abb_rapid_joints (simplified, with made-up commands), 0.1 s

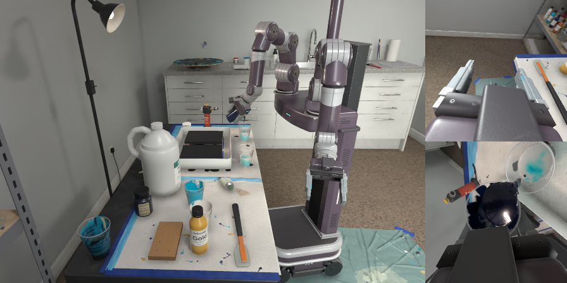R joints -29 9 49 115 93 -40 89, 353 -191 145, 36 -54 -76, -29 71 -64, 63. L joints 66 19 57 99 -1 -58 0, 253 615 150, 37 80 -47, 91 -42 0, 86. Torso joints 704. Base. Camera 682 1255 648, -13 -90 -41, -99 15 -2
T_ROB_R: MoveAbsJ [-28.9,8.8,49.2,115.4,93.0,-40.1,88.6], v10, fine, tool0;
T_ROB_R: g_MoveTo 63.0;
T_ROB_L: MoveAbsJ [66.1,19.1,57.2,99.1,-1.1,-57.6,-0.1], v10, fine, tool0;
T_ROB_L: g_MoveTo 86.3;
Set_torso [703.8];
Set_base [0.0,0.0,0.0];

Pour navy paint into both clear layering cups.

T_ROB_R: MoveAbsJ [-30.4,8.3,51.7,114.1,93.0,-42.9,94.8], v100, fine, tool0;
T_ROB_R: g_MoveTo 60.9;
